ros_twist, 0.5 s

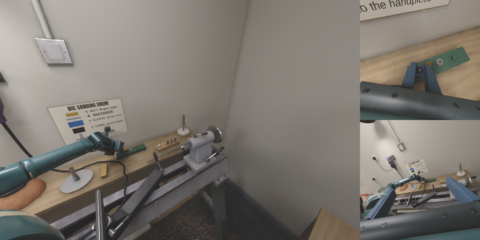R 312 -167 543, 38 90 -20, 89 -41 -18, 110. L 536 540 51, 61 22 -76, 33 -95 -2, 19. Base. Head 18 26. Camera 116 28 512, 86 28 -43, 31 -95 0

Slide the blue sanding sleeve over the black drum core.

right_twist: {linear: {x: 0.000, y: 0.000, z: 0.000}, angular: {x: 0.00, y: 0.00, z: 0.00}}
right_gripper: {position: 0.110}
left_twist: {linear: {x: -0.002, y: 0.000, z: -0.031}, angular: {x: 0.00, y: 0.01, z: -0.02}}
left_gripper: {position: 0.000}
cmd_vel: {linear: {x: 0.000, y: 0.000}, angular: {z: 0.000}}
head: {pan: 0.00, tilt: 0.00}
